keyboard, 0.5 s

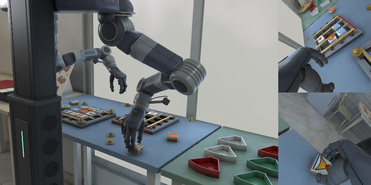R -3 457 1048, 0 100 0, -48 1 -88, 41, tips 15 19 124, 24 75 125, 6 75 125, -10 40 63, -21 40 56. L -117 367 1602, 0 100 0, -80 0 60, 49, tips 16 -14 124, 24 -79 125, 7 -79 126, -10 -40 66, -22 -39 60. Base. Camera 491, 1 23 97, 100 -2 0

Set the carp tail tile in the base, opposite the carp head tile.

R> d15 r51 w52 e1 x15 ring 0 1 -4 little -1 0 -3 L> x1
